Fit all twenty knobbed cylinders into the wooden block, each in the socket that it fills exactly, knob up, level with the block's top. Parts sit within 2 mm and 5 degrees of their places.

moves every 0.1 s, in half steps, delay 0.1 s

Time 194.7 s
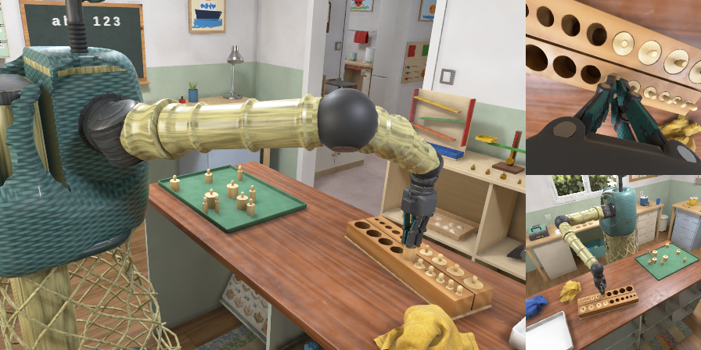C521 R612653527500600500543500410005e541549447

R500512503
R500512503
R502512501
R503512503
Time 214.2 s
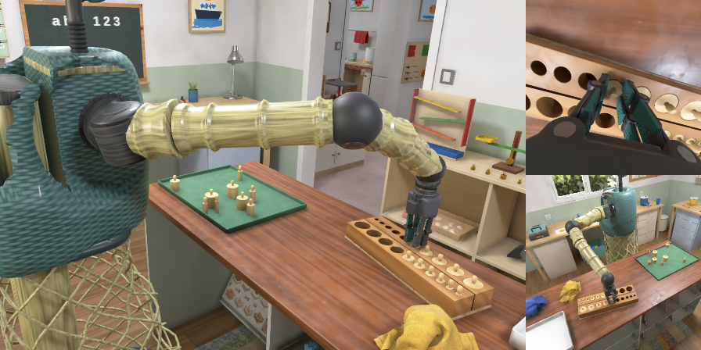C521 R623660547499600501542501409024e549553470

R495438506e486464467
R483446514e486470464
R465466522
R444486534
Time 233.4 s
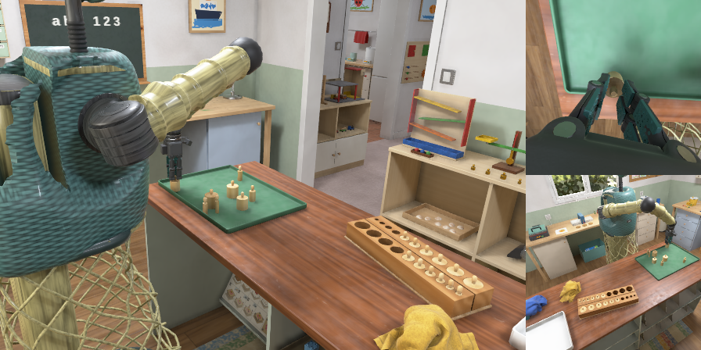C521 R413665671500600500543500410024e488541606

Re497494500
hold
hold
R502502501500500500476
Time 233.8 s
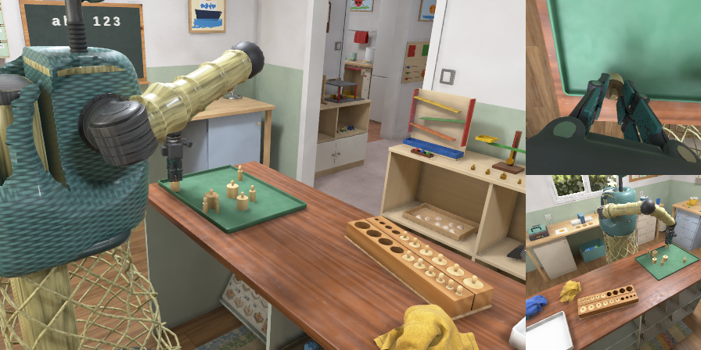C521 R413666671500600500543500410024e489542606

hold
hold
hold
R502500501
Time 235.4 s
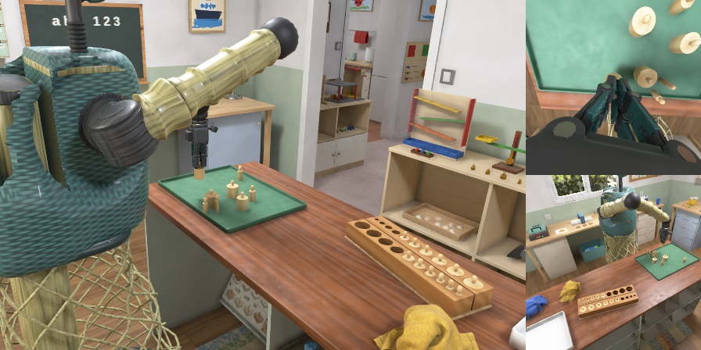C521 R444643650500600501543501410005e515522576

R592500440e548480415
R591502441e544482413
R592504440e541484411
R590504440e538484408
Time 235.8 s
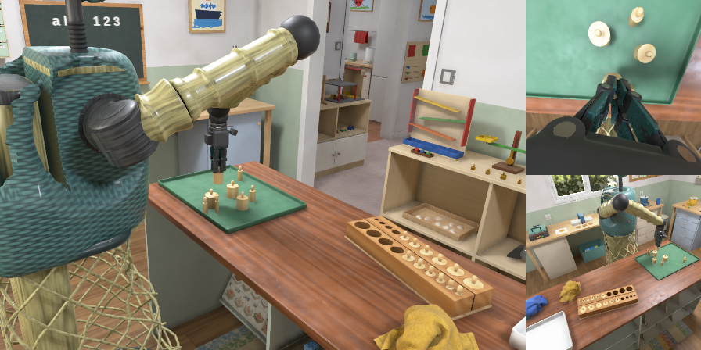C521 R466642634500600501543501410005e530520552

R591502441e535486406
R591502441e533490404
R591502441e529492403
R591504441e525494402
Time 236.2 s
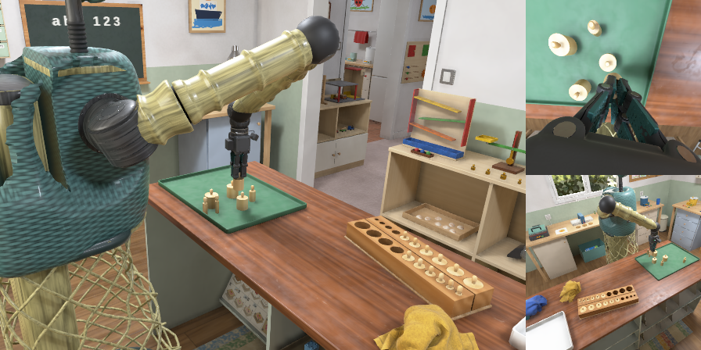C521 R487642621500600501543501410005e538521531

R591504441e520496401
R588502442e516498400
R590502443e513502400
R591502441e509502399
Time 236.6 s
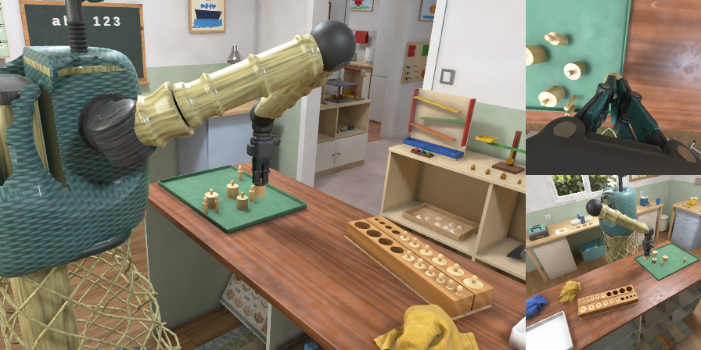C521 R506642607500600500543501410005e543523509

R591502441e505502403
R591504441e502504403
R590502443e498506408
R590502443e495508408
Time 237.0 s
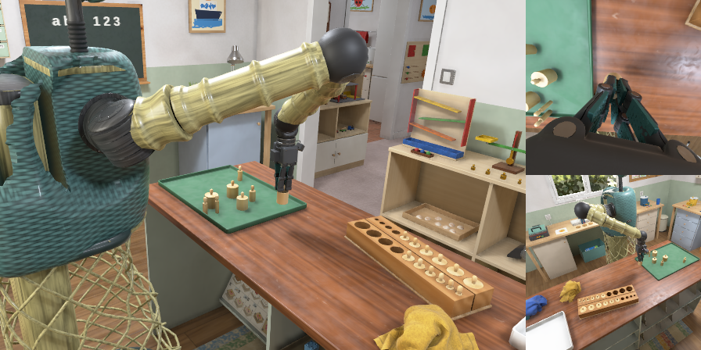C521 R524642595500600501543501410005e545526494

R591502441e493510411
R591504441e491512416
R593504443e489512419
R590504443e488514423
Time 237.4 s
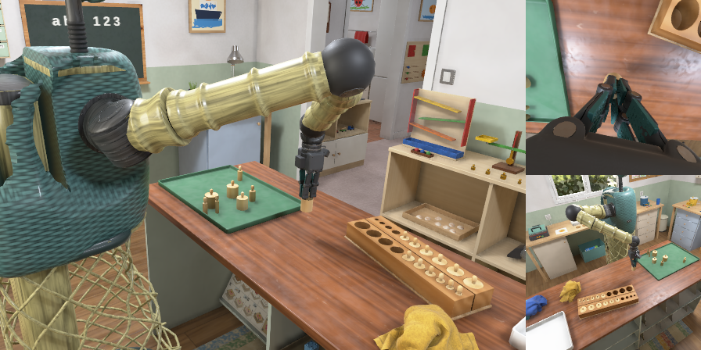C521 R544642581500600500543500410005e544530476

R591502441e487516427
R593502443500500500500e485514432
R593504443e484514436
R590504443e486516443
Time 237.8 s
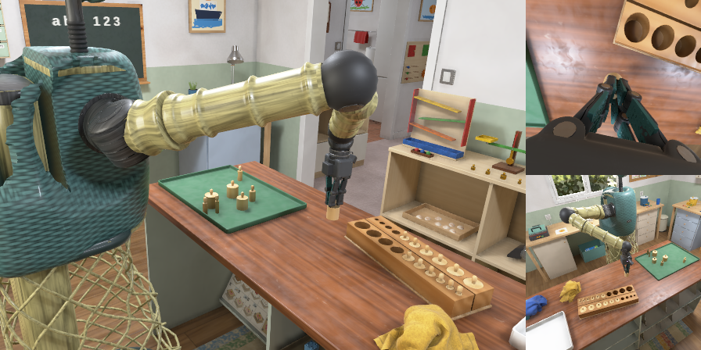C521 R567642566499600501543501410005e542535461

R590504443e486516446
R590504443e487516451
R591506441e487514457
R590508443e490518462
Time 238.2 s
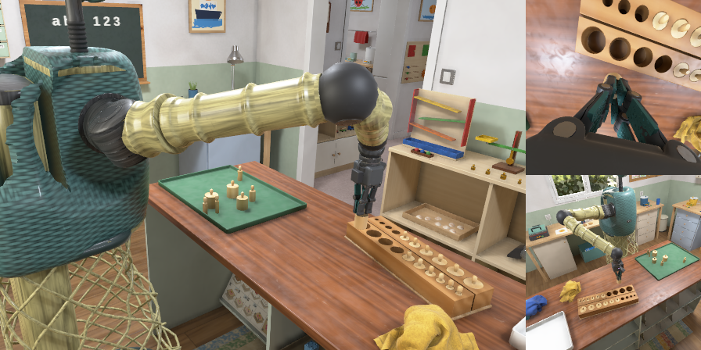C521 R584642554499600501543501410005e541539455

R582510449e491516465
R572512457e493510475
R556518466e494510479
R538524478
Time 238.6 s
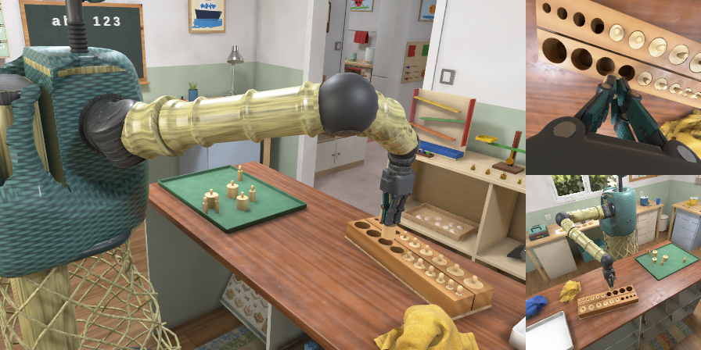C521 R602644542499600501543501410005e541543452

R521526492
R507526501
R502516501
R500506503
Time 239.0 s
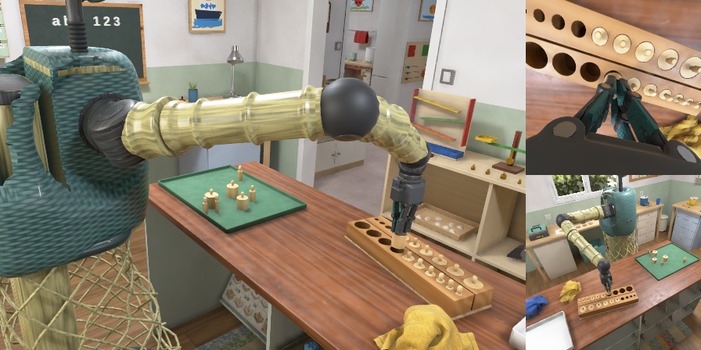C521 R607650538500600500543500410005e542545453

R500502503
hold
hold
R500504503
R500506503
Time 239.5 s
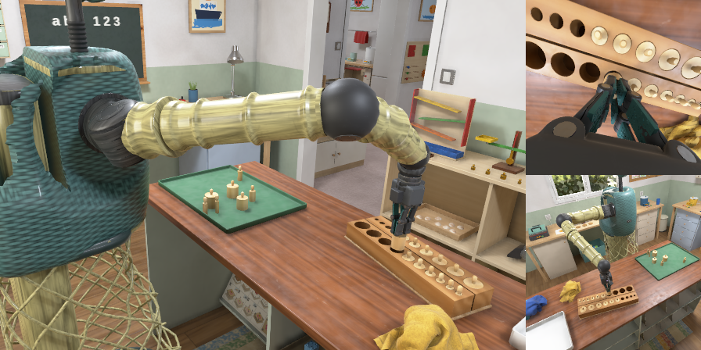C521 R607650538500600500543500410005e542545453

R502508501
R503510503
R502510504
R500510503
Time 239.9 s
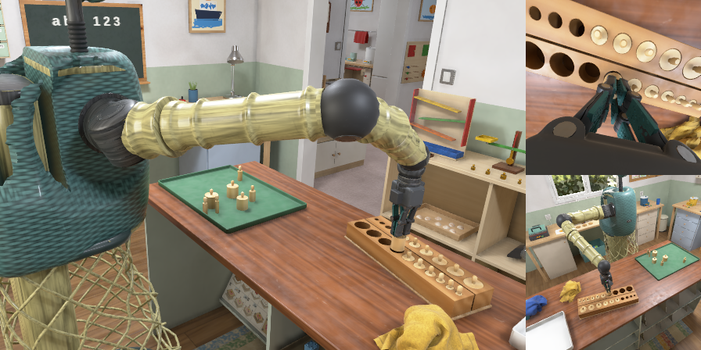C521 R607651538500600500543500410005e542545453

R502510501
R502510501
R502510501
R500512503
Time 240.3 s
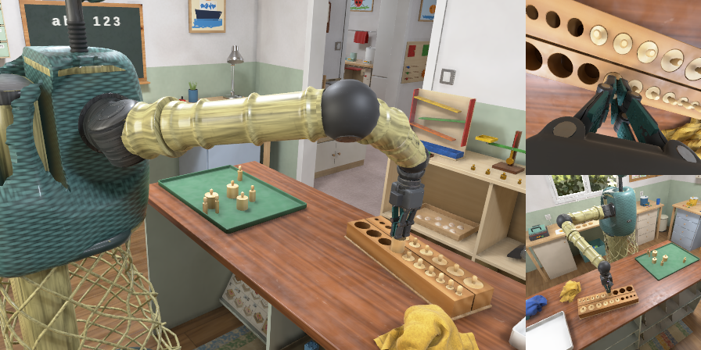C521 R607653538500600500543500410005e543546454

R500514503
R502512501
R502512501
R502512501
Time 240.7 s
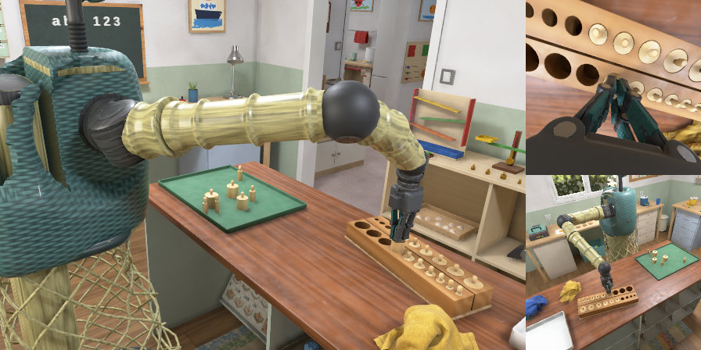C521 R607655538500600500543500410005e543546454

R500512503
R500512503
R502514501
R502512501
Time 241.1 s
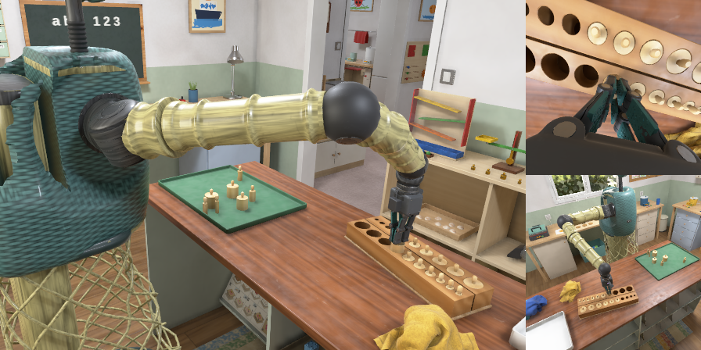C521 R607657538500600500543500410005e543547455

R500512503
R500514503
R502514501
R502512501
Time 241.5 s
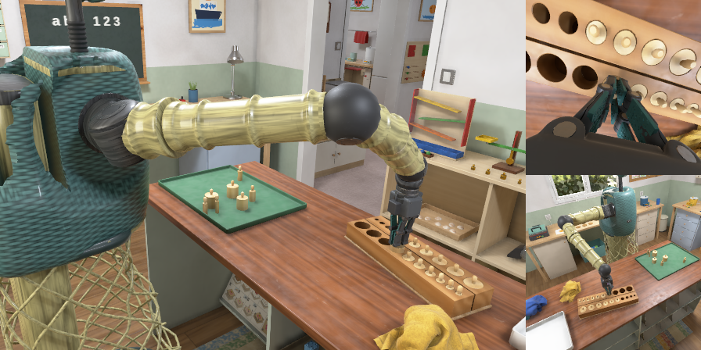C521 R607660538500600500543500410005e544548456

R502512501
R502512501502500501500
R500512503
R500512503
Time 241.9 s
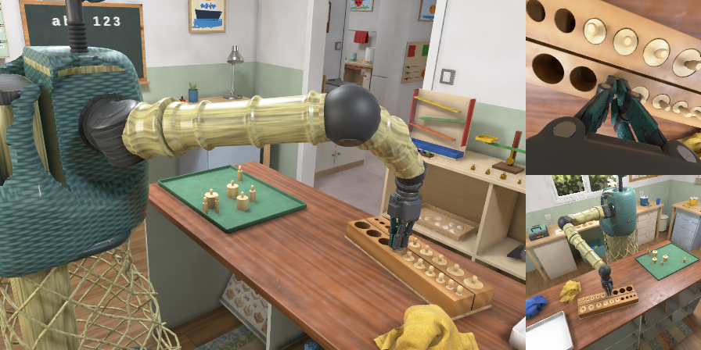C521 R607662538500600501543501410005e544549456

hold
hold
hold
R502502501500500500518
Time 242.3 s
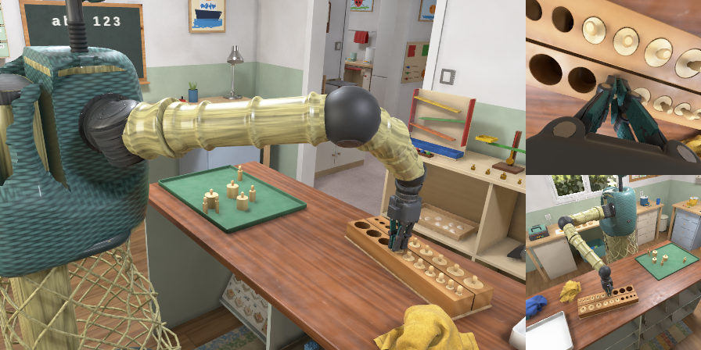C521 R607663538500600501543501410005e544549456

hold
hold
hold
R502504504
hold
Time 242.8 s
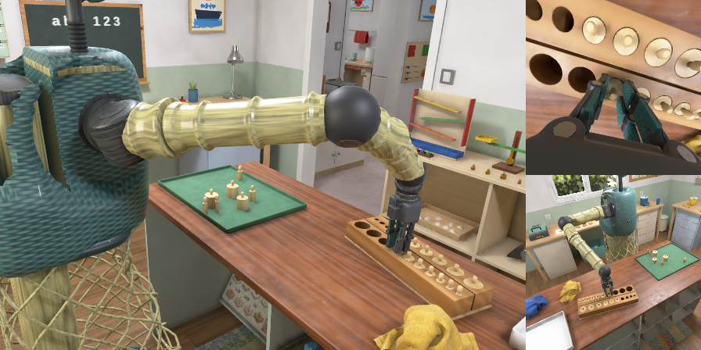C521 R607663538500600501543501410024e544549456

hold
R502502501
hold
hold
R502486501
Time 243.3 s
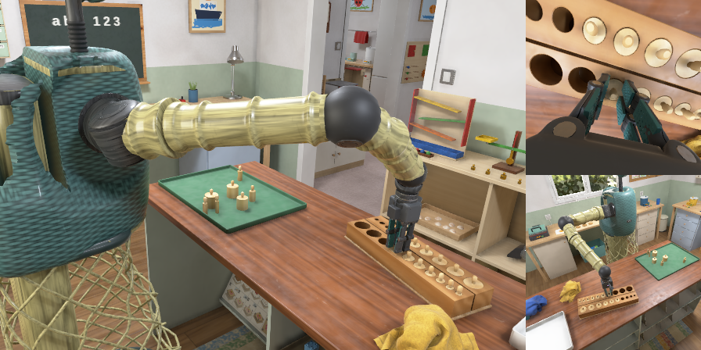C521 R607663538500600501543501410024e544549456

R502468501
R499446504
R495436509e481474464
R482448521e484478473
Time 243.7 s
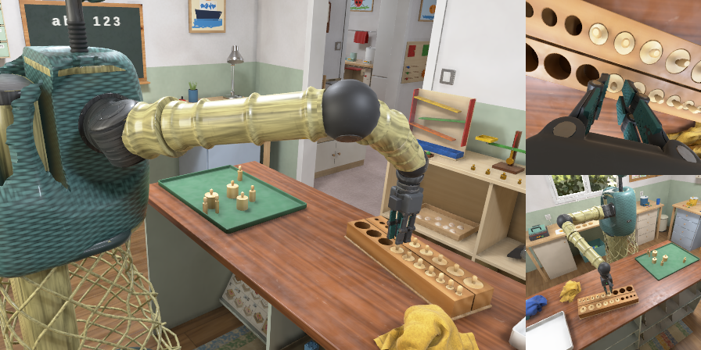C521 R606651539500600501543501410024e542545453

R467470535e489480485
R448488556499500502500e494478500
R434498572e499478513
R426502579e501478520
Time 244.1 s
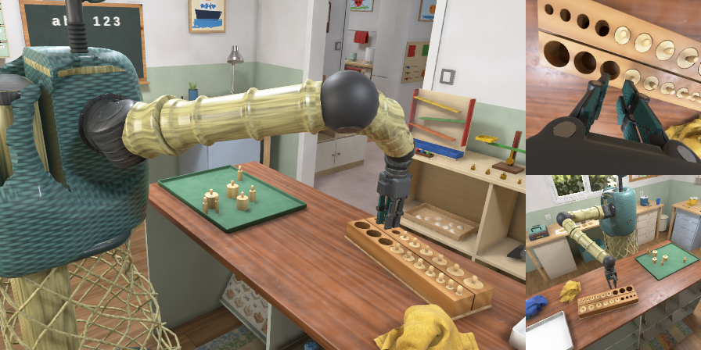C521 R595647550500600501543501410024e543541457

R423502579e502476525
R423502579e502474531
R423502579e502474537
R423504579e503476540
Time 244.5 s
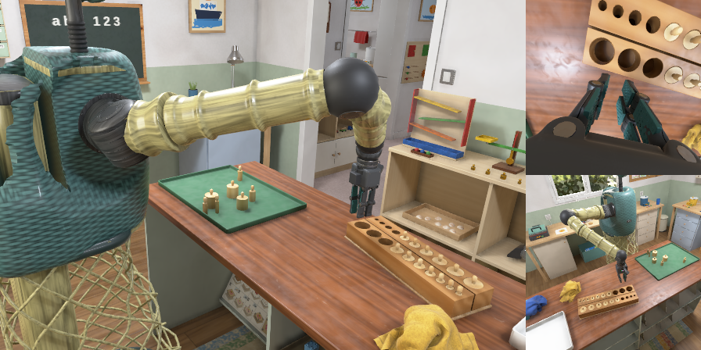C521 R578647567500600501543501410024e544536468

R422504580e503476545
R423502579500500500500e502476549
R423502579e501476554
R423504579e500478558
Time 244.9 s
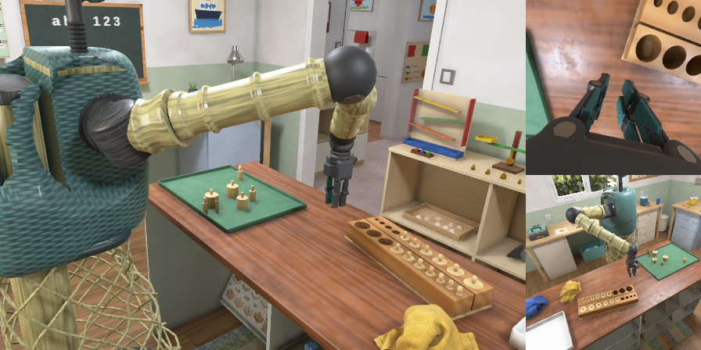C521 R560647584500600501543500410024e546532482

R423504579e499478562
R423504579e496478565
R424502577499500502500e493478571
R424502577e491476572
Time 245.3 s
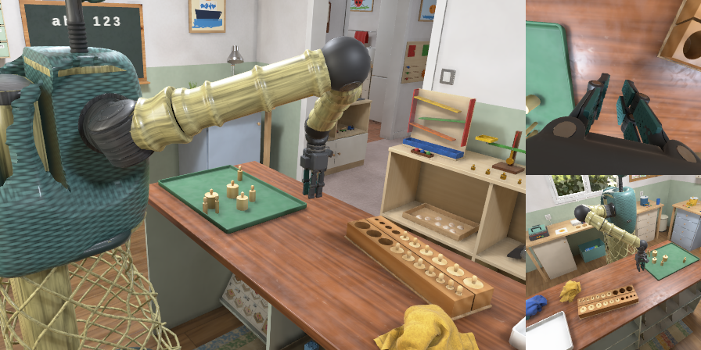C521 R543647602500600500543500410024e546529501

R425504580e489480573
R423504579e486482573
R423502579e481482579
R423502579e478482579
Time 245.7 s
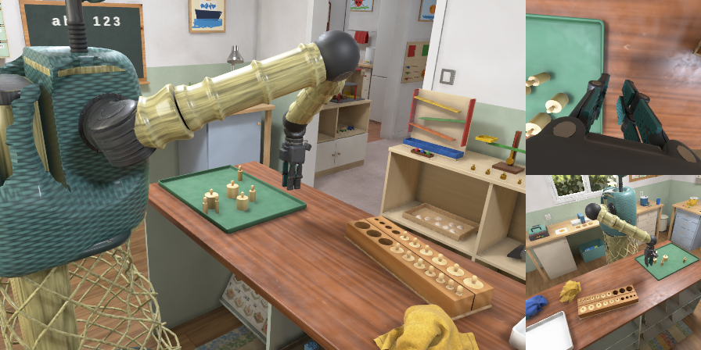C521 R525647619500600500543500410024e543527520

R423504579e476486580
R426504579e473486580
R426504579e470488580
R427504577e467488577
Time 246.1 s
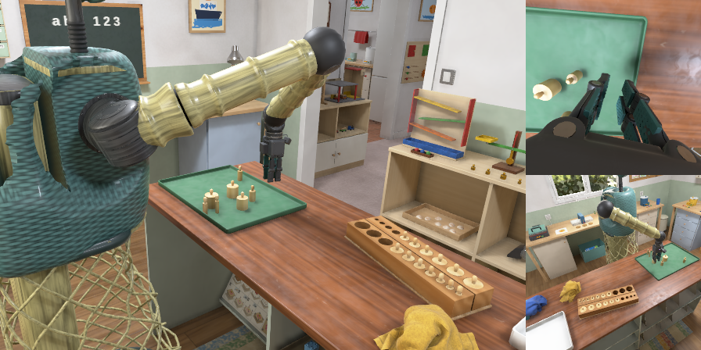C521 R510647634500600500543500410024e539527535

R431504570e467492572
R443510559e470494559
R458522545e476500548
R475538529e485508535
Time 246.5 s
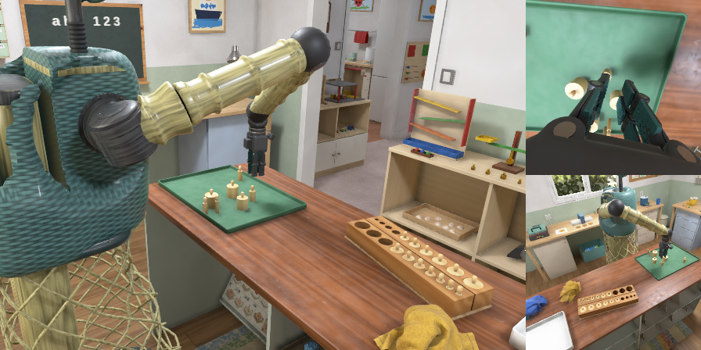C521 R495649649500600500543500409024e532529555

R490552515e493514523
R498548506e497512513
R500532503e498502506
R502516501e497494500
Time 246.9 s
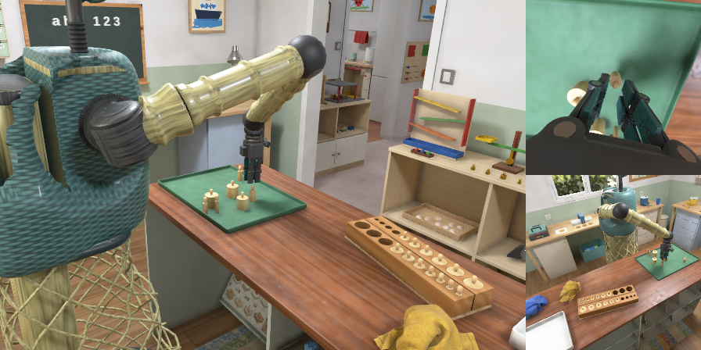C521 R493658651499600500543500410024e531534560

R502508501e497488497
Re498488496
hold
hold
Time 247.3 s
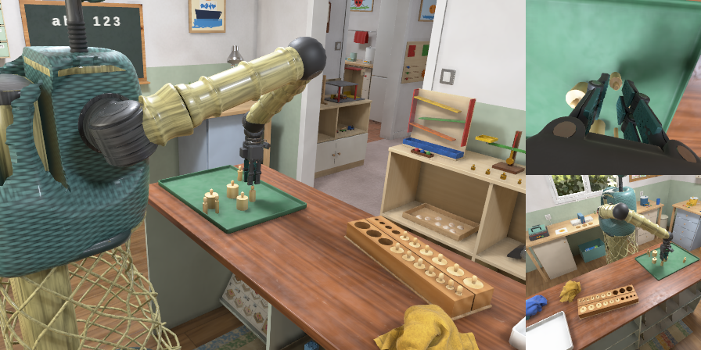C521 R493658651499600500543500410024e531534560

R504510498
R505518497
R506526500
R504530501
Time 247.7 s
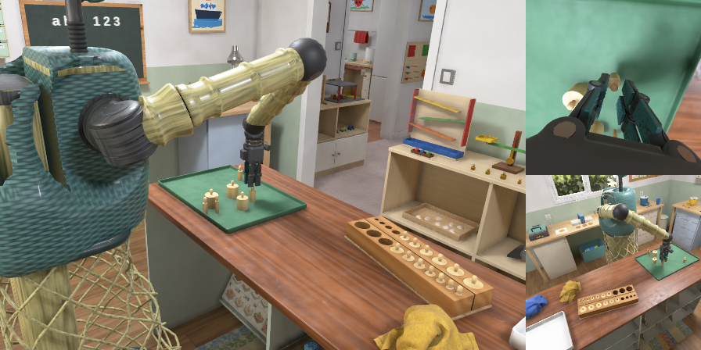C521 R494661650499600500543500410024e532536560

R502526501
R502520501
R502512501
Re500490494
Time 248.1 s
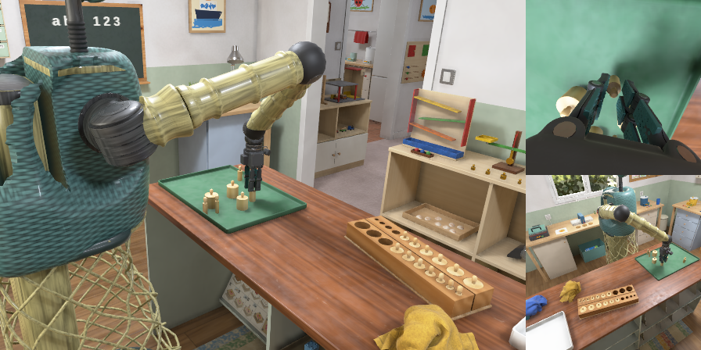C521 R494665650499600500543500410024e531537562

R502504501
hold
R502504501500500500476
hold
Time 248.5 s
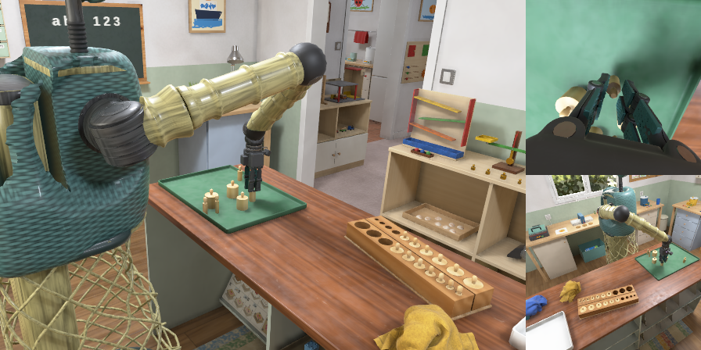C521 R494665650499600500543500410024e532538561

hold
hold
R502500501
R503488503
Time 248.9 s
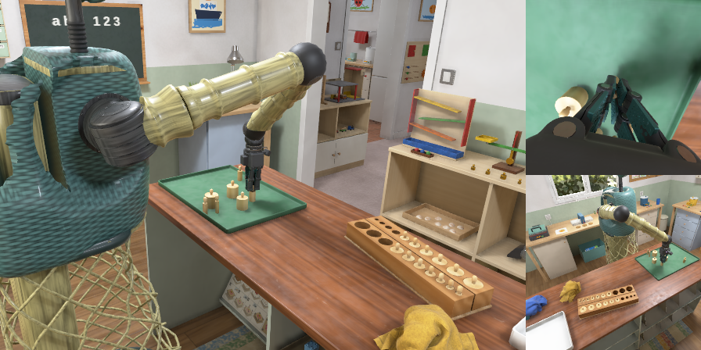C521 R494665650499600500543500410005e532538561

R506470500
R516450490e503456466
R533436481e511450445
R554438465e518452428
